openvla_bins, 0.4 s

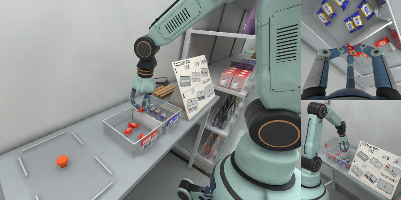R -35 26 613, -10 81 58, -34 52 -78, 20, tips 0 -16 145, 18 8 146, -17 8 146. Base. Camera 413, 8 -88 -47

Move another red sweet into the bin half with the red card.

107 164 69 126 168 148 10 128 128 128 128 128 128 128 128 128 128 128 128
